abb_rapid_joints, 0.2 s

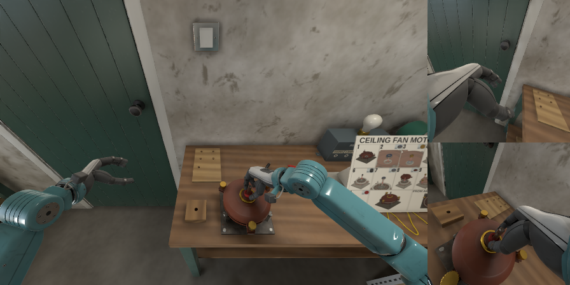R joints 28 38 -39 119 38 -68 35, 433 -122 125, -9 24 -97, 94 34 0, 11, tips 15 28 125, 15 64 126, 7 44 68. L joints -7 31 10 129 34 -57 66, 461 285 201, 44 -63 -64, -82 -57 0, 69, tips 15 -5 124, 24 -89 126, 6 -88 125. Torso joints 350. Base. Head 0 43. Camera 137 0 631, 73 0 -68, 0 -100 0
T_ROB_R: MoveAbsJ [27.5,38.5,-39.2,119.2,37.8,-68.3,35.4], vmax, fine, tool0;
T_ROB_R: g_MoveTo 10.9;
T_ROB_R: Set_thumb [15.4,27.7,124.8];
T_ROB_R: Set_index [15.0,63.7,125.8];
T_ROB_R: Set_middle [6.7,43.6,68.5];
T_ROB_L: MoveAbsJ [-6.9,30.9,10.3,129.3,33.6,-56.6,66.2], vmax, fine, tool0;
T_ROB_L: g_MoveTo 68.6;
T_ROB_L: Set_thumb [15.0,-5.0,124.2];
T_ROB_L: Set_index [24.1,-88.7,125.8];
T_ROB_L: Set_middle [6.1,-88.3,125.1];
Set_torso [349.5];
Set_base [0.0,0.0,0.0];
Set_head [-0.1,42.9];

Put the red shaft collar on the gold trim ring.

T_ROB_R: g_MoveTo 0.0;
T_ROB_R: Set_thumb [15.7,33.6,123.8];
T_ROB_R: Set_index [16.1,58.3,124.3];
T_ROB_R: Set_middle [6.6,43.7,68.4];
T_ROB_L: Set_thumb [15.1,-4.3,124.2];
T_ROB_L: Set_index [24.0,-88.4,125.8];
T_ROB_L: Set_middle [6.1,-88.5,125.1];
Set_base [0.0,0.1,0.0];
Set_head [-0.2,42.9];
